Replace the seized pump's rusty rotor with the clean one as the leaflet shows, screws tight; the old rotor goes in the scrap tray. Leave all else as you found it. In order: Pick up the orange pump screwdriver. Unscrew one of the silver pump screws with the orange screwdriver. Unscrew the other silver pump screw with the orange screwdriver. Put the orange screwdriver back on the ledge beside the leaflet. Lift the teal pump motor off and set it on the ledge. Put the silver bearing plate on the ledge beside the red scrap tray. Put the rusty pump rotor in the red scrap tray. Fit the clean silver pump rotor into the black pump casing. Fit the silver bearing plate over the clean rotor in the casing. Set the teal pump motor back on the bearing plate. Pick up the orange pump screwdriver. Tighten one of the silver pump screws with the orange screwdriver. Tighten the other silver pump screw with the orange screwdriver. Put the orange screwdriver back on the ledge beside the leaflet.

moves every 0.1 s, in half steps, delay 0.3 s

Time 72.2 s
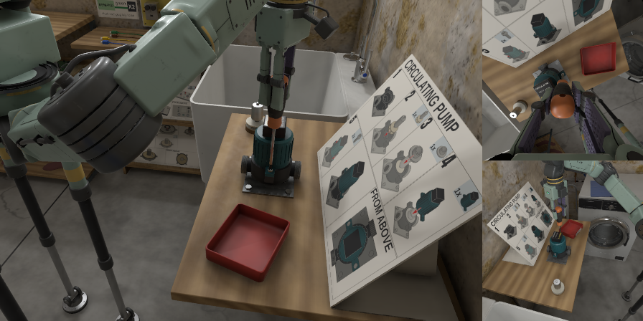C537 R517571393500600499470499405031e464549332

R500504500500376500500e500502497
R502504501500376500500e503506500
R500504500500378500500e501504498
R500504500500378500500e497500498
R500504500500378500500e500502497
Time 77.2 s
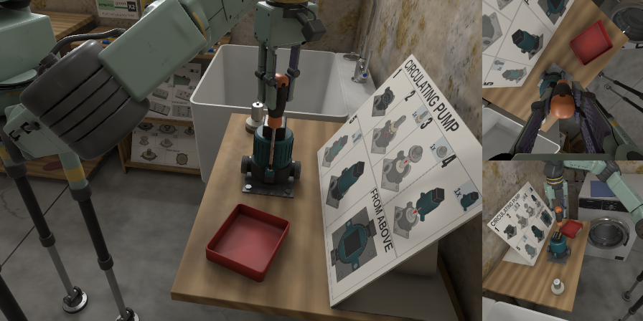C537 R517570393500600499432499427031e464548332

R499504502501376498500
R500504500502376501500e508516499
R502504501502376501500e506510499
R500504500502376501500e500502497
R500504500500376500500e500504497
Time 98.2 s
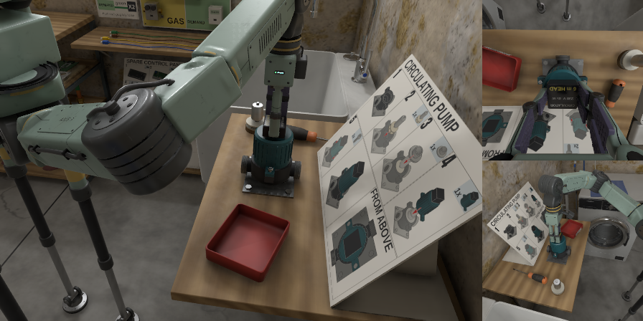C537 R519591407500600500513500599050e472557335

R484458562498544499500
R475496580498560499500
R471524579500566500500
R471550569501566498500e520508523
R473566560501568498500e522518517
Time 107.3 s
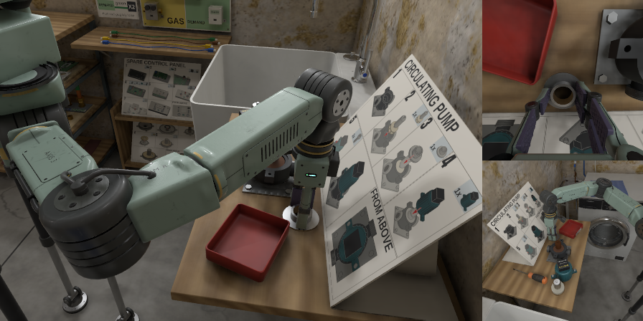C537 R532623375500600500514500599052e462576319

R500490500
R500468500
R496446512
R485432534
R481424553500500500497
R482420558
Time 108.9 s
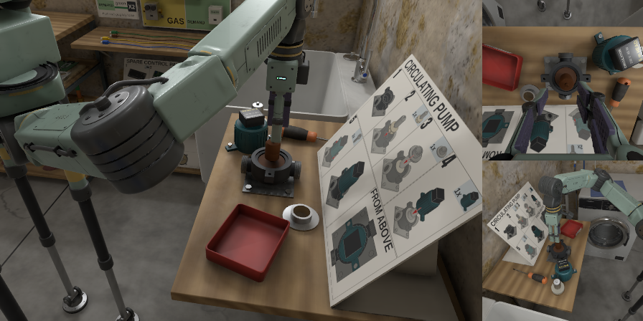C537 R519596406501600500514500599051e471558334

hold
hold
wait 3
R500524500499498502497
R500548500
R502554501
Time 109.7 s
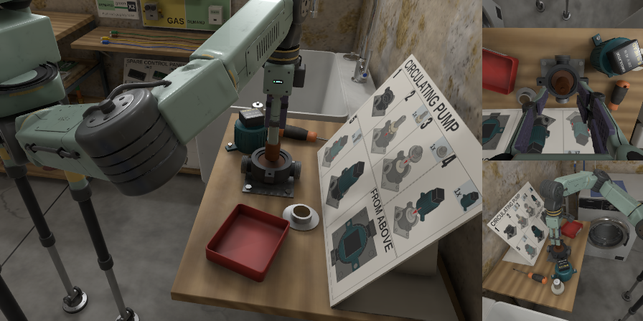C537 R519597407500600500514500599051e471558333

R500542500
R500530500
R500520500
hold
hold
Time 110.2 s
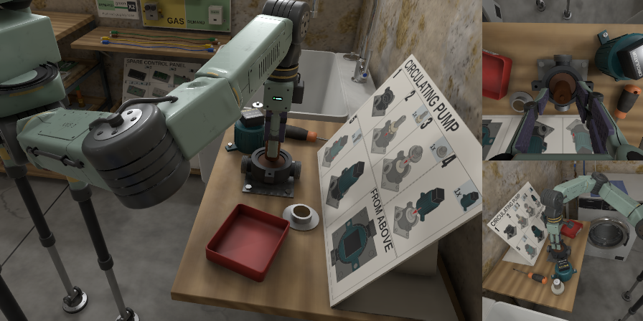C537 R519607407500600500513501599048e472563332

hold
R500500500500500500471
hold
hold
hold
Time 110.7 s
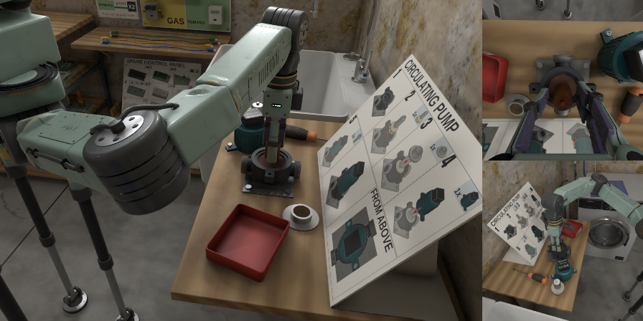C537 R519609407500600500513500599046e472564332

hold
hold
hold
hold
hold
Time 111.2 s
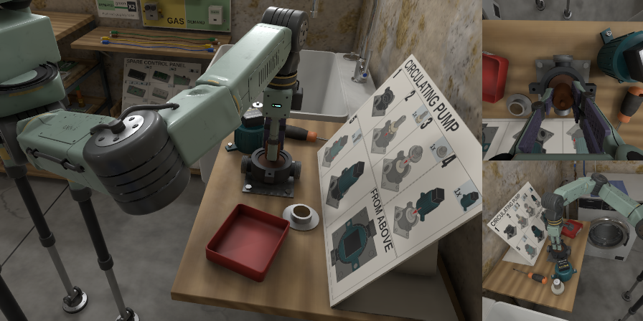C537 R519609407500600500513500599031e472564332

hold
R500488500
R500472500
R500456500
R498448493
R490458458
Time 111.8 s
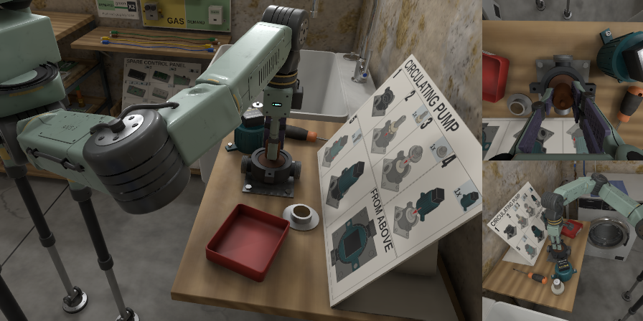C537 R519606407500600500513500599030e472563332

R482476419
R477496395e432510431
R476506389e424510432
R473508386e410494436
R473506389e410490446
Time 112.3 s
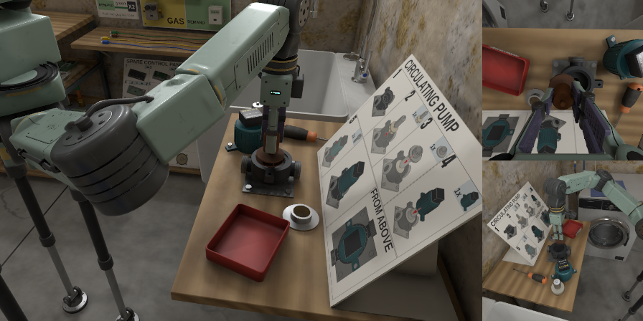C537 R515599390500600500513500599030e463561324

R473504386
R472508394e417502460
R479514414e427490473
R485518442e450492483
R492514471
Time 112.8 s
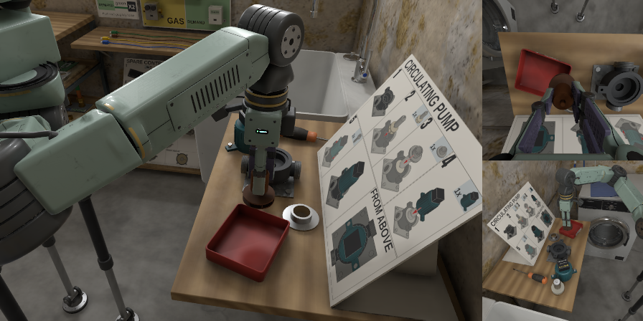C537 R509600364500600500513500599030e440562310

hold
hold
hold
hold
hold
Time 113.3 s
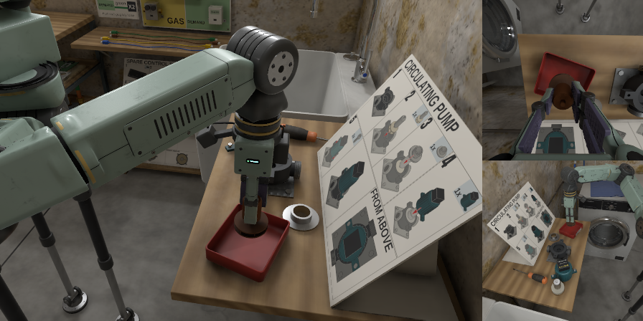C537 R507603356500600500513500599030e433561307

hold
R500520500
R500540500
R500548500
R500538500
R499524502
R500514500
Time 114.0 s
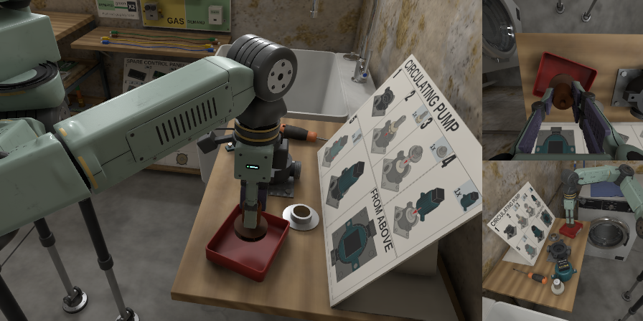C537 R507610356500600500513500599030e433564306

R500506500
hold
hold
hold
hold
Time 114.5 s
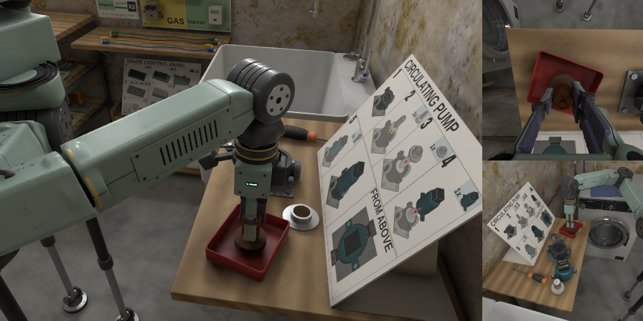C537 R507614357500600500513500599030e433566306

R500500500500500500518
hold
hold
hold
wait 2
R500490500
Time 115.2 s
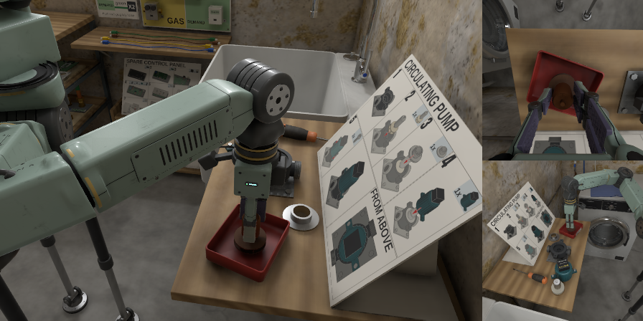C537 R507614357500600500513500599047e433566306

R500472500
R500454500
R500444500
R502446520500504500500
R504454557500510500500
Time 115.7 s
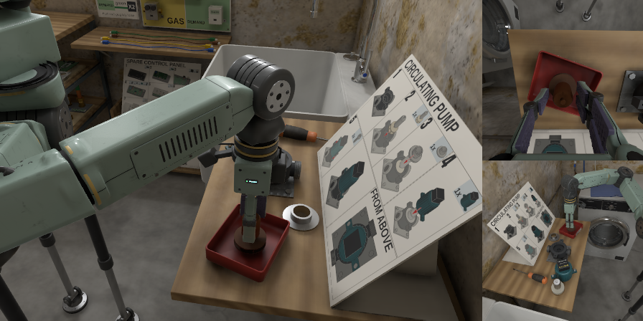C537 R507608357500600500513500599049e433564307

R506468589500514500503
R506482605500518500500e552458541
R507494607500520500500e555458546
R506500605500522500500e565484544
R507500610500528500500e575496547
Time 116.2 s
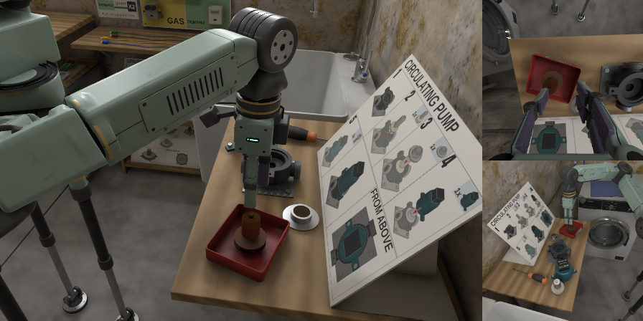C537 R508598369500600500521500598050e442554313

R507500610502536501500e578508549
R507496610503542500500e575502557
R506494605501544498500e564492561
R507492607501540498500e569498570
R505494609500532500500e566498575
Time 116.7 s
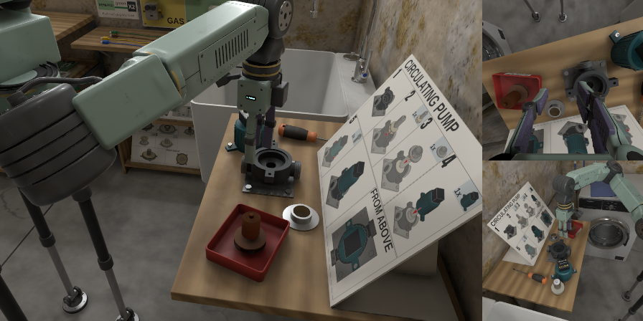C537 R509598397499600499545501589052e460552326

R508498609501524498500e560496578
R507498607501518498500e561510581
R505500606501516498500e557514583
R504506608502514501500e544502586
R507508607501514498500e535492591
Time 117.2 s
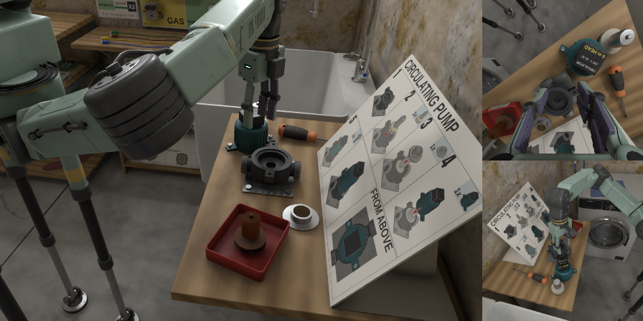C537 R511596428500600499570501571052e477551347

R505514603501514498500
R506520586501512498500
R503526564
R503522535501504498500
hold
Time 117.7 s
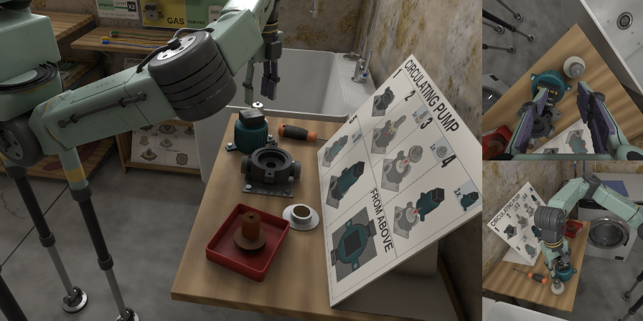C537 R513599455499600499579501562051e487552370

hold
hold
hold
hold
hold
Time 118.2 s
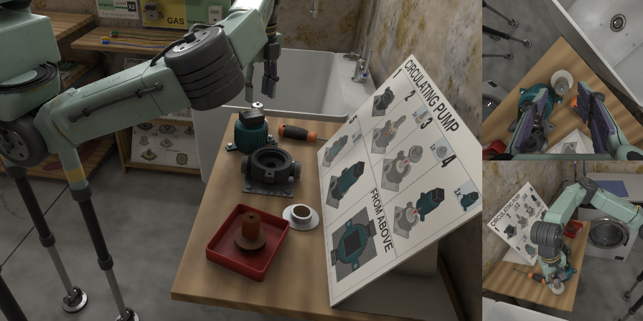C537 R513602459500600500580500560051e488553373

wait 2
R498526499500500500497
R497550498
R500556497
R500542500
R500528500
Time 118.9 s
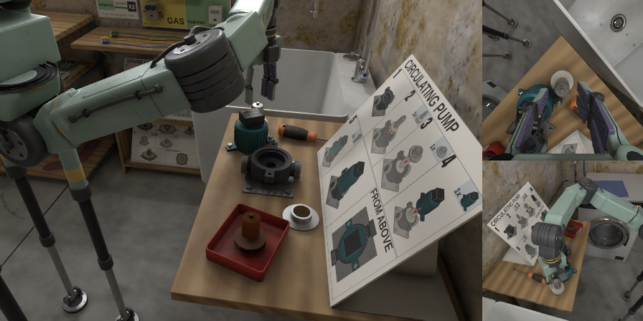C537 R513609459500600500580500560049e489555372

R500518500
R500508500
hold
R500500500
R500500500500498500471
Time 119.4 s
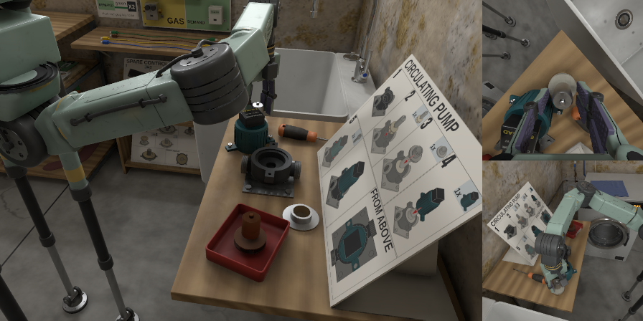C537 R513614459500600500580500560049e490558372

hold
R500500500500500500500
hold
hold
hold
hold
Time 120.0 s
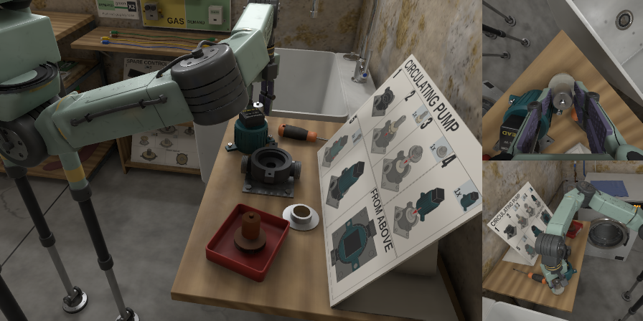C537 R513614459500600500579500561031e490558372

hold
hold
hold
R500482500
R504464498500498500500
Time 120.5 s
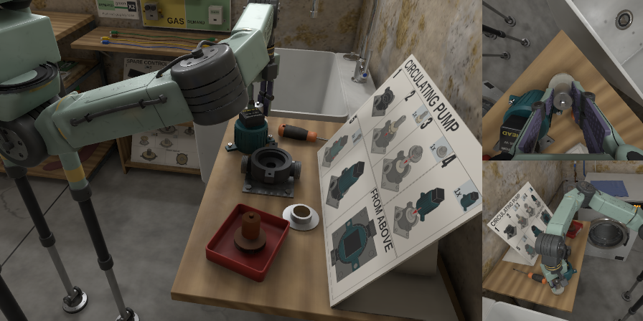C537 R513614459500600500579500561030e490558372

R520446491500488500500
R542442480500476500500
R560454460500462500500
R567474441500454500500
R552490421500454500500
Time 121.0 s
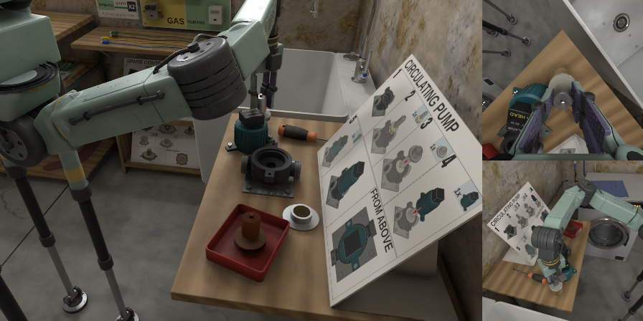C537 R517605457500600500574500567030e489555372

R536492406500456500500
R513490400498462499500
R494490401500466500500
R480490400499468502500
R473488402499470502500
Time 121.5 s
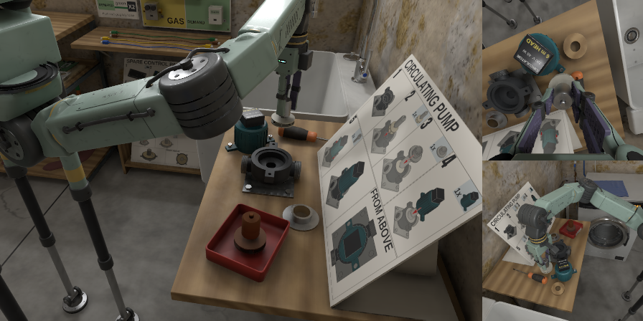C537 R528600434500600500540500591030e486558359

R468490411499474502500
R469494420499476502500
R473502438499482502500
R481508459499488502500
R491508483
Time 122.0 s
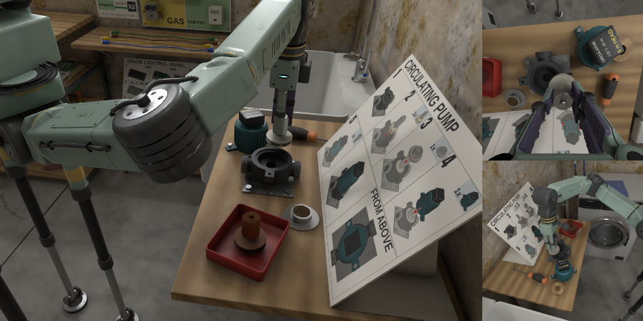C537 R521598410500600500517500599030e476561338

hold
hold
R500498500
hold
hold
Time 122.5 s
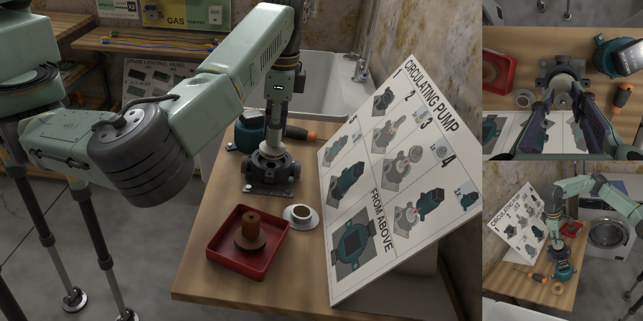C537 R519599407499600500513500599030e473563334

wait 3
R500504500501500498500
R500510500
R498520499
R500526500
R500524500
R500516500
R500508500
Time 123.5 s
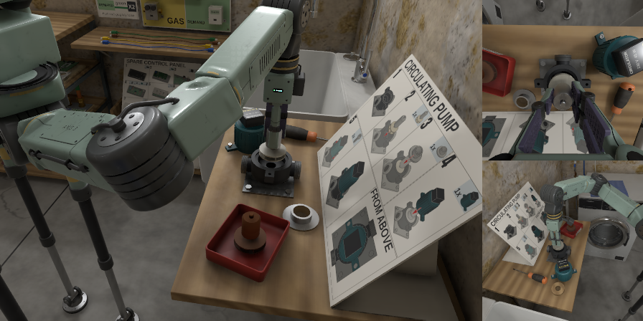C537 R519602407500600500513500599030e473565332

hold
hold
hold
R498508499
R498516499
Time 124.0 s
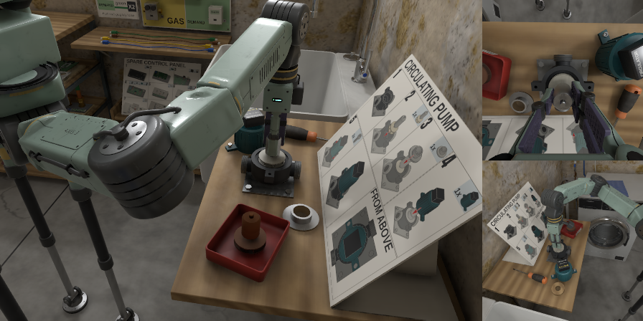C537 R519606407500600500513500599030e473566332

R500518500
R502512501
R500506500
hold
hold
R500504500500500500518
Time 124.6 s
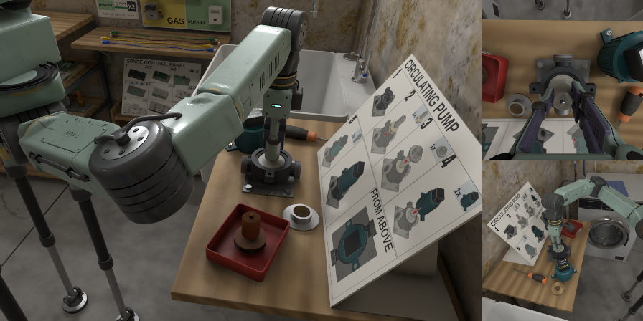C537 R519609407500600500513500599030e473567332

hold
hold
hold
hold
hold
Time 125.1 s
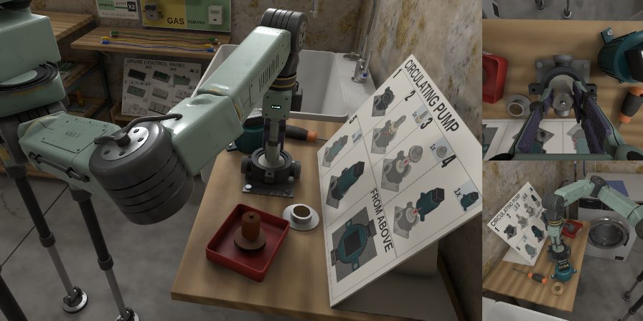C537 R519609407500600500513500599042e473568331

R500490500
R500470500
R500454500
R500444500
R507446485
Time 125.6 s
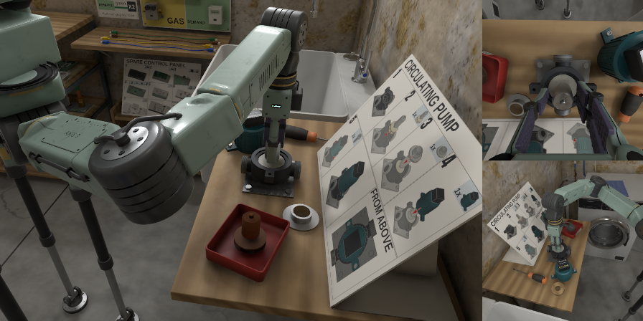C537 R519607407500600500513500599049e473566332

R518456458500496500500e482476491
R529476431500490500509e470482476
R535500418500486500500e469498468
R536522416500480500500e466496468
R532538421500474500500e471506469
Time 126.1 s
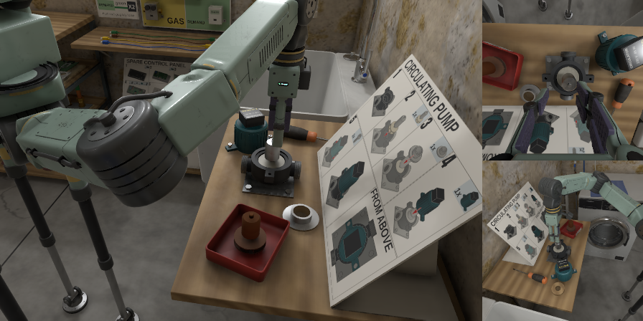C537 R522595399500600500510500600049e469560331

R528546426498474499500
R529552431498480499500
R524552447498488499500
R514544470500494500500
R506532487
